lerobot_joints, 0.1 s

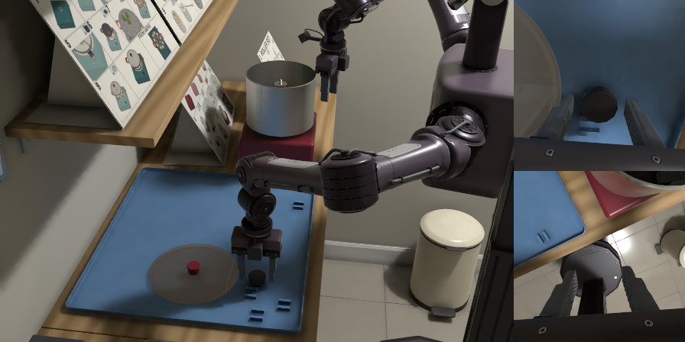R joints 146 37 -125 115 -75 40 -12, 424 -170 285, 0 0 -100, -15 -99 0, 52. L joints 106 61 -126 103 -68 3 -128, 450 336 34, -1 0 -100, -98 -21 1, 58. Torso joints 754. Base. Camera 71 1389 1008, 29 -80 -52, -94 -34 1
{"right_j1.pos": 146.1, "right_j2.pos": 36.7, "right_j3.pos": -124.7, "right_j4.pos": 114.8, "right_j5.pos": -74.9, "right_j6.pos": 39.7, "right_j7.pos": -11.8, "right_grip.pos": 47, "left_j1.pos": 106.1, "left_j2.pos": 61.1, "left_j3.pos": -125.6, "left_j4.pos": 102.5, "left_j5.pos": -67.8, "left_j6.pos": 3.1, "left_j7.pos": -128.3, "left_grip.pos": 53, "t1.pos": 754.1, "forward.pos": 0.0, "left.pos": 0.0, "turn_left.pos": 0.0}

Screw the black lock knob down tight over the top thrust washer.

{"right_j1.pos": 146.0, "right_j2.pos": 36.7, "right_j3.pos": -124.7, "right_j4.pos": 114.8, "right_j5.pos": -74.9, "right_j6.pos": 39.7, "right_j7.pos": -11.7, "right_grip.pos": 47, "left_j1.pos": 105.1, "left_j2.pos": 61.6, "left_j3.pos": -125.2, "left_j4.pos": 102.5, "left_j5.pos": -67.0, "left_j6.pos": 2.5, "left_j7.pos": -128.7, "left_grip.pos": 17, "t1.pos": 754.1, "forward.pos": 0.0, "left.pos": -0.2, "turn_left.pos": 0.0}
